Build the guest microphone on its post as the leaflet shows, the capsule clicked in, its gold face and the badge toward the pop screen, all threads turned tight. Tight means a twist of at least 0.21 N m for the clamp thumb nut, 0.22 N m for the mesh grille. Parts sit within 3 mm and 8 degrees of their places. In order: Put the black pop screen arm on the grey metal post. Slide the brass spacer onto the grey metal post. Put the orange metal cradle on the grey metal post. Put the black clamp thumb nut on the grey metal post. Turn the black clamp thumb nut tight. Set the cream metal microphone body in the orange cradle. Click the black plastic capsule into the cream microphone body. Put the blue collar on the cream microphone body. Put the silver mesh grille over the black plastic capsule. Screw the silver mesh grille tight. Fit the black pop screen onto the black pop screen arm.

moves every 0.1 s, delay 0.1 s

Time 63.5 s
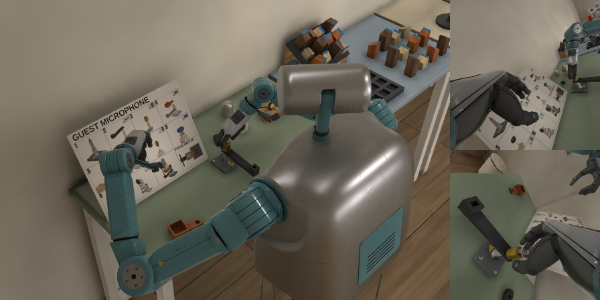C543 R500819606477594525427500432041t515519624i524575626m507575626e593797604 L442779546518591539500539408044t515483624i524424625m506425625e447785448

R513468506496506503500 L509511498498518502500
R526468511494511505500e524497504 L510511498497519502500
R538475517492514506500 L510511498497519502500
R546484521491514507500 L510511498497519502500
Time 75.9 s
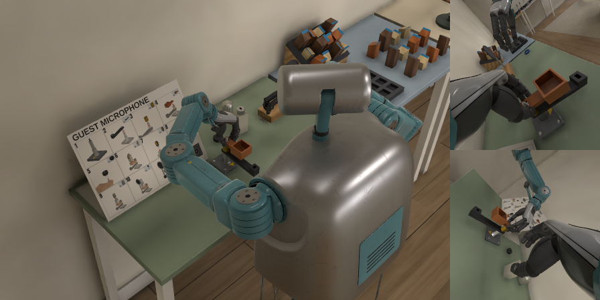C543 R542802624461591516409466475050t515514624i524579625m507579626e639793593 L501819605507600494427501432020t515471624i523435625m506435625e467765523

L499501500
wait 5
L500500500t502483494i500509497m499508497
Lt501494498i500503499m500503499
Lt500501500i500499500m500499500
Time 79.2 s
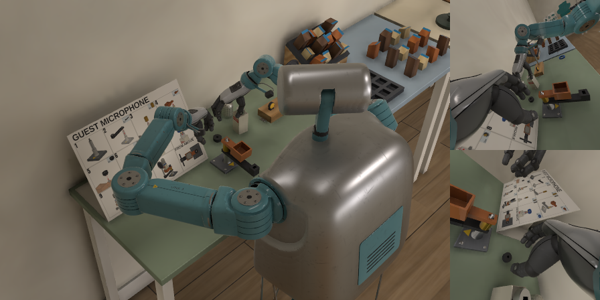C543 R499817633491600503403492477050t515514624i524579625m507579626e586790609 L481795585526595515473522406037t515480625i524427625m506427625e440757487

R486532502499501495500 L474492471506484495500
R495524501 L476493471506484496500
R499514500500500500500 L477494473506485496500
L481497479504489497500
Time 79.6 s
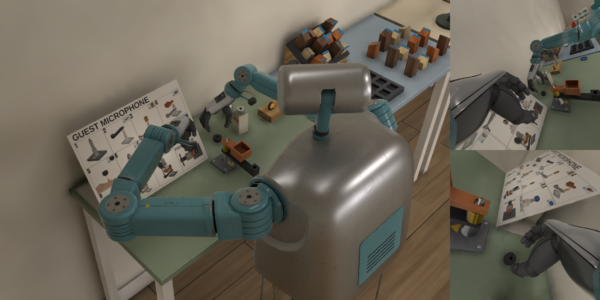C543 R491829635500600500402500478050t515514624i524579625m507579626e574787606 L470791573527591530498531405037t515480625i524427625m506427625e436756466

R500502500 L488498487503493498500
L494499494501496499500
hold
hold
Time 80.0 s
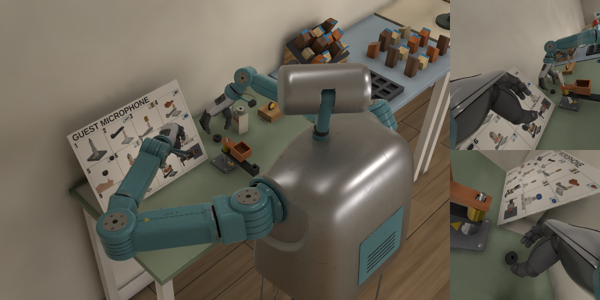C543 R491831635500600500403500478050t515514624i524579625m507579626e574788606 L464790567526589537510536407037t515480625i524427625m506427625e437757456

hold
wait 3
R500508500
R500515500500500499500
R501519500
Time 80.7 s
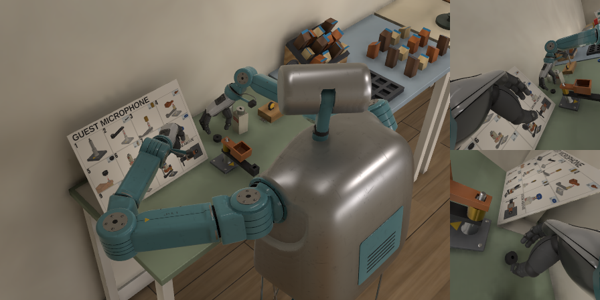C543 R491832635499600500402500478050t515514624i524579625m507579626e574788606 L464790567526589537511536407037t515480625i524427625m506427625e437757456

R500519500
R500517500
R500513500
R500508500
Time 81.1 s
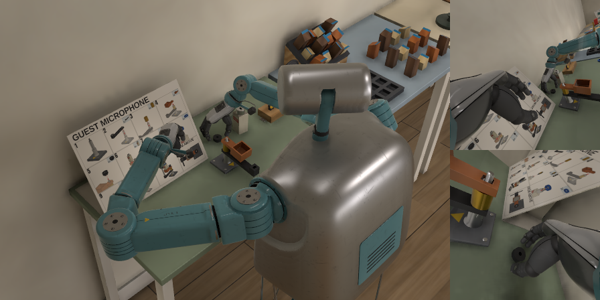C543 R491840635500600500403500478050t515514624i524579625m507579626e573790604 L464790567526589537511536407037t515480625i524427625m506427625e437757456

hold
hold
Rt500504500i500497500m500497500
Rt500509500i500492500m500491500
Rt500513500i500488500m500488500
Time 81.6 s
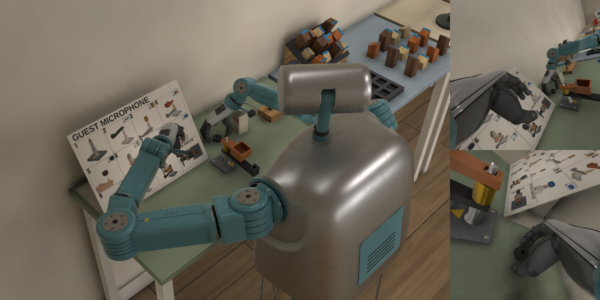C543 R491842635500600500403500478049t515515624i523578625m507579626e573791603 L464790567526589537510536407037t515480625i524427625m506427625e437757456

Rt500511500i500488500m500488500
Rt500508500i500495500m500494500
Rt500499500i500496500m500496500
Rt500504499i500498500m500498499
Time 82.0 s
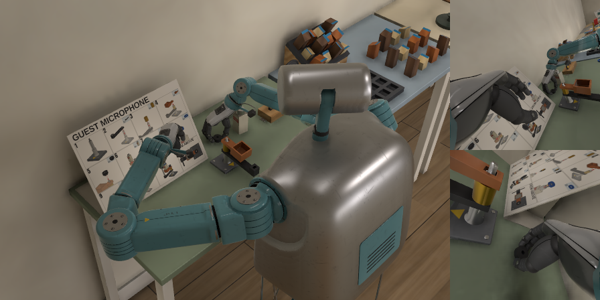C543 R491842634500600500403500478026t515526625i524567626m507567626e573791603 L464790567526589537510536407037t515480625i524427625m506427625e437757456

Rt501510497i499495498m500495497
Rt501516496i499494498m499494497
hold
Rt501515496i499492498m500492498
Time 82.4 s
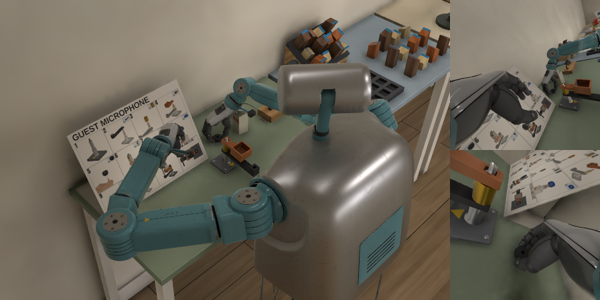C543 R491842635500600500403500478024t515527624i523566625m506566625e573791603 L464790567526589537510536407037t515480625i524427625m506427625e437757456

hold
hold
hold
R500489500
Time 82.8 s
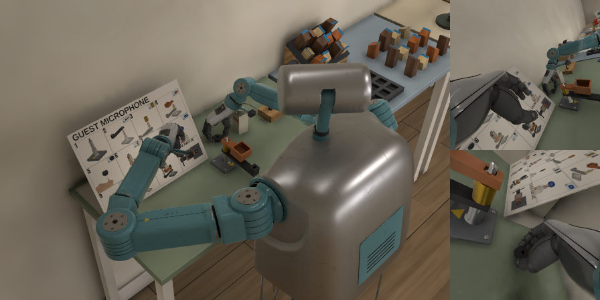C543 R491842635500600500402500478023t515527624i524566625m507565625e573791603 L464790567526589537510536407037t515480625i524427625m506427625e437757456

R500477499500498500500
R501464496500496500500
R503457492499494500500
R505453485499492500500
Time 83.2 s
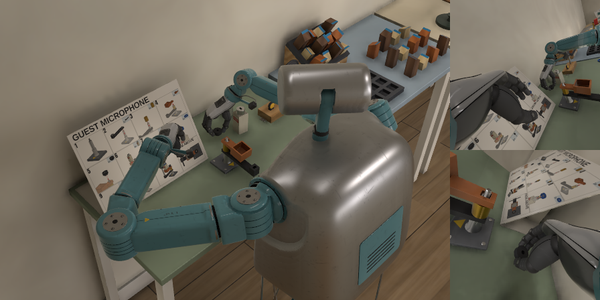C543 R492830633500600500403500474023t515527624i524566625m507565625e574789605 L464790567526589537510536407037t515480625i524427625m506427625e437757456

R507454478499492499500
R508459469500492499500
R510465463500492499500
R512475458499492500500
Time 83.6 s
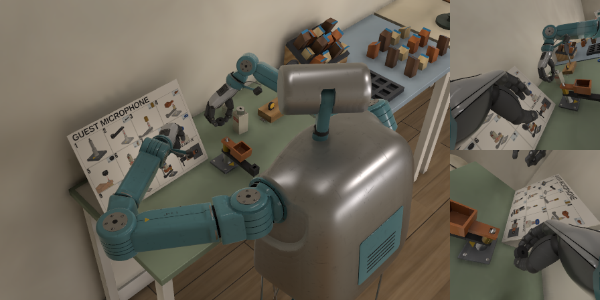C543 R495812623501600501407501463023t515527624i524566625m507565625e577786608 L464790567526589537510536407037t515480625i524427625m506427625e437757456

R513484458498493500500
R510499467499494499500
R506510478499496499500
R503513489
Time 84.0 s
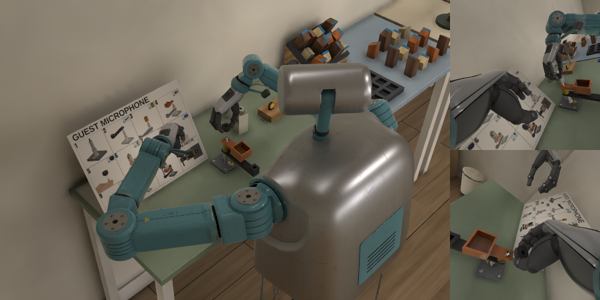C543 R499808608501600500411501454023t515527624i524566625m507565625e581789608 L464790567526589537510536407037t515480625i524427625m506427625e437757456

R501510497499499500500
hold
hold
hold
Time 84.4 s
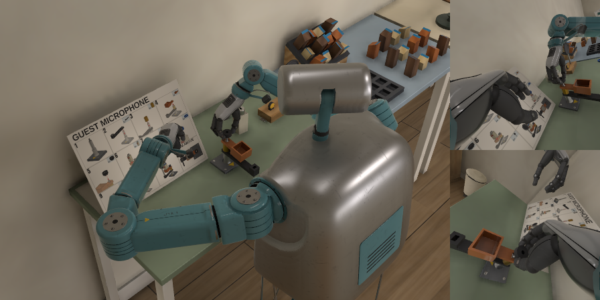C543 R499811606501600499412501453023t515527624i524566625m507565625e582791607 L464790567526589537510536407037t515480625i524427625m506427625e437757456

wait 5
R500501500501500501500
R500503500
R500505500
R500505500t503514496
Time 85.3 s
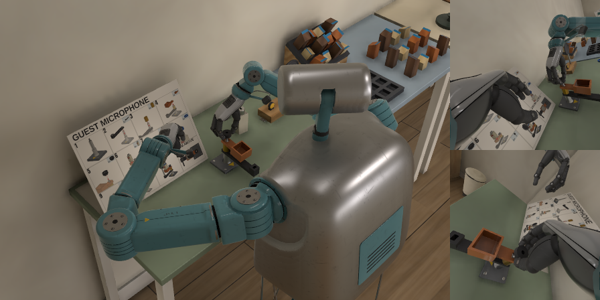C543 R499812606500600500412500453023t515527624i524566625m507565625e582791606 L464790567526589537510536407037t515480625i524427625m506427625e437757456

R500506500
R500506500
R500505500
R500504500
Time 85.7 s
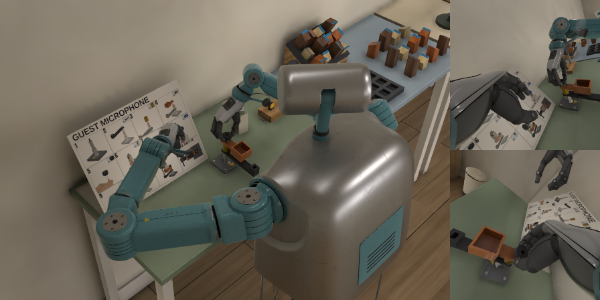C543 R499814606500600500412500453023t516527624i524566625m507565625e583792606 L464790567526589537510536407037t515480625i524427625m506427625e437757456

hold
hold
Rt500515496m499493497
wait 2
R500501500500522500500
R500501500500543500500
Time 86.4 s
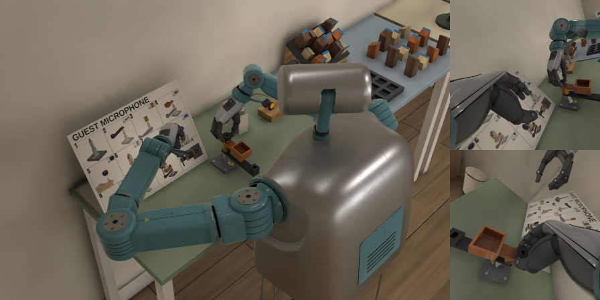C543 R499815606500600500412500453023t516527624i524566625m506565625e583793606 L464790567526589537510536407037t515480625i524427625m506427625e437757456

R501501500500553500500
R500501500500554500500
R500501500501554501500
R500501500501554501500
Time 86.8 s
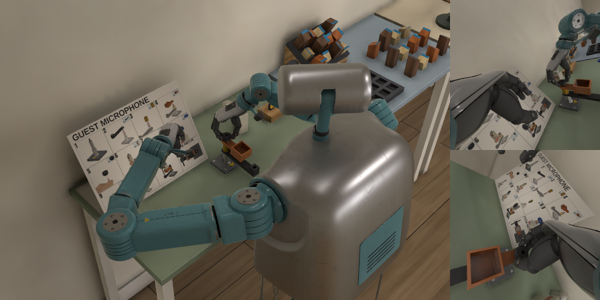C543 R499815606501600500402501520023t515527624i524565625m506565625e587799602 L464790567526589537510536407037t515480625i524427625m506427625e437757456

R500501500500555500500
R500501500500551500500t502511498i499494499m500495499
R500501500501533500500t501504499i500498499m500498499
R500501500501513500500t500499500i500501500m500501500
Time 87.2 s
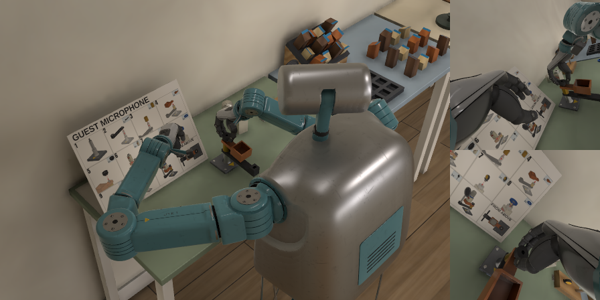C543 R499815606500600499443500582023t515527624i524565625m506565625e576803593 L464790567526589537510536407037t515480625i524427625m506427625e437757456

R500501500i500502500m500501500
Rt500499500i500502500m500502500
Rt500498500i500503500m500502500
Rt501494500i500506500m500508500
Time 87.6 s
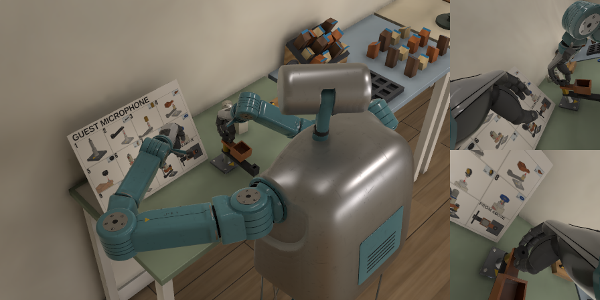C543 R499815606500600500453500588027t514525624i524568625m506567625e574803592 L464790567526589537510536407037t515480625i524427625m506427625e437757456

Rt501493500i500507500m500508500
Rt501495500
hold
R498500501
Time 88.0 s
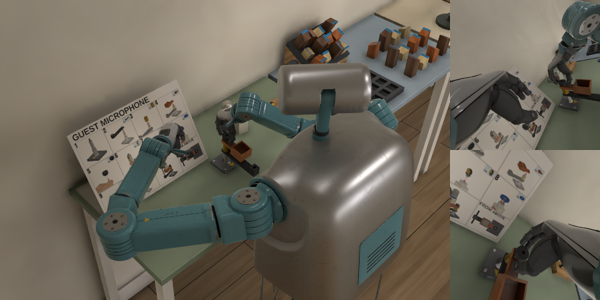C543 R499815606500600500453500588041t515519624i524575625m506575625e574803592 L464790567526589537510536407037t515480625i524427625m506427625e437757456

R488499504500497500500
R479498506500495500500e489487509
R483499504500496500500e492488510
hold
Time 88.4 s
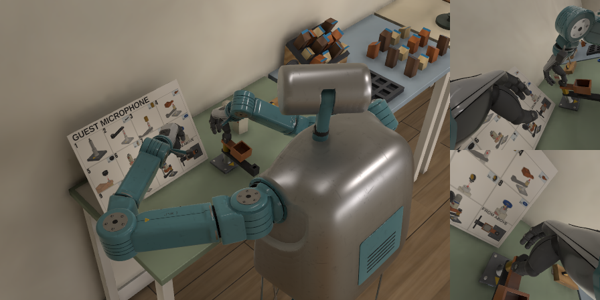C543 R494814607500600500449500586044t515516624i524575625m506575625e571801593 L464790567526589537511536407037t515480625i524427625m506427625e436757456

Rt500503500
Rt499504500
hold
R497500505500499500500t499504500
R492500512500496500500t499505500
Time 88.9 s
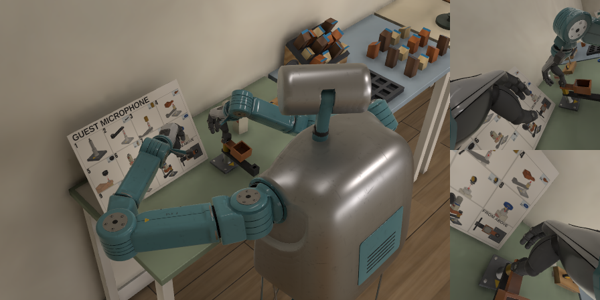C543 R493814608500600500449500586044t516516624i524575625m506575625e571800594 L464790567526589537510536407037t515480625i524427625m506427625e436757456

R493500518500493500500t498505500
R500500521500493500500
R510501518500493500500
R518501511500492499500t493501499
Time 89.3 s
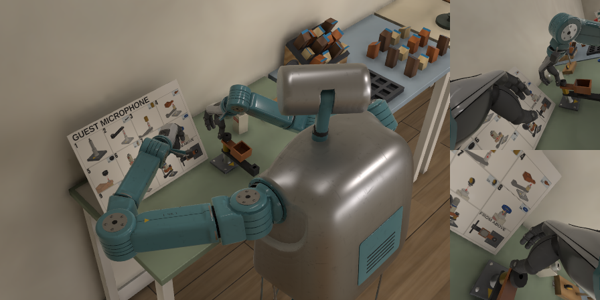C543 R491814613500600500442500582039t520521625i524575625m506575625e571798597 L464790567526589537511536407037t515480625i524427625m506427625e436757456

R521502500500492499500t492497500
R518502489500492500500t494493500
R511502481500492500500t497491501
R501501478500493500500t500492501
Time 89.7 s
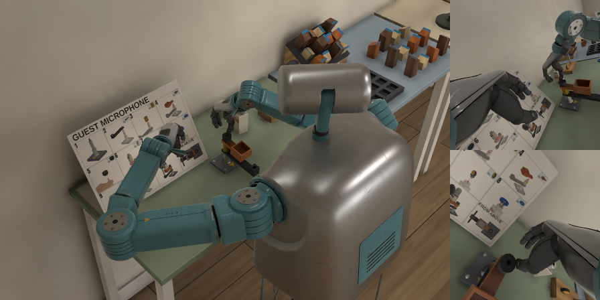C543 R498815614500600500434500575036t512524624i524575625m506575625e579799599 L464790567526589537510536407037t515480625i524427625m506427625e436757456

R491501480500493500500t502494501
R482500484500492500500t505495501
R478500493500492500500t507499500
R478500504500493500500t508503500
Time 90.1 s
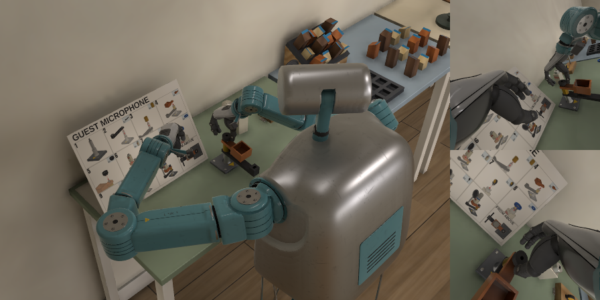C543 R496815607500600501426500567047t508513624i524575625m506575625e578800598 L464790567526589537510536407037t515480625i524427625m506427625e436757456

R484500513500493500500t506507500
R492500520500493500500t503510499
R503500521500493500500t499511499
R513500518500493500500t494509499
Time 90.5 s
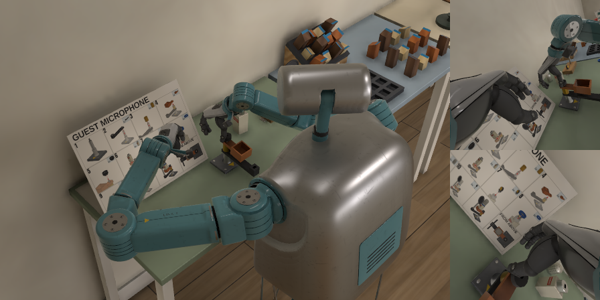C543 R489815610501600500419500559047t523513625i524575625m506575625e574797599 L464790567526589537511536407037t515480625i524427625m506427625e436757456

R520502509500493500500t492503500
R523503498500493500500t490496501
R518503487500492500500t491490502
R509503478500492500500t495486502e511503500
